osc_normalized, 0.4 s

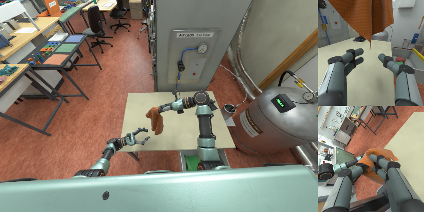R 462 -22 1143, 11 86 -49, 64 -44 -63, 0, tips 0 -8 145, 12 4 148, -12 0 146. L 411 69 907, 28 -96 -3, -96 -28 -1, 34, tips 0 26 145, 12 -25 146, -12 -25 146. Base. Head -3 55. Camera 125 -3 1666, 57 -3 -82, -5 -100 0

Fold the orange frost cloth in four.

[-0.004, 0.003, 0.107, 0.000, 0.000, 0.000, 1.00, 0.000, 0.000, 0.000, 0.000, 0.000, 0.000, 0.000, 0.000, 0.000, 0.021, -0.035, 0.107, -0.127, -0.037, 0.000, 0.46, 0.000, 0.000, 0.000, 0.000, 0.000, 0.000, 0.000, 0.000, 0.000, 0.000, 0.000, 0.000, 0.000, 0.000]
